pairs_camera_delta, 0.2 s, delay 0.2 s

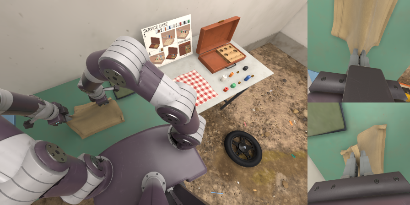R -272 -8 681, -10 29 95, 45 87 -22, 12. L -451 81 637, -9 31 95, 46 86 -24, 7. Base. Camera 777, 0 -46 -89

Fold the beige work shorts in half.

R: position x=+0 y=-5 z=-6 rotation rx=+0.8 ry=-0.4 rz=+0.2 grip=-5 | L: position x=-1 y=-4 z=-6 rotation rx=+0.8 ry=-0.4 rz=+0.1 grip=-2 | base forward=+0 left=+0 turn_left=+0.0
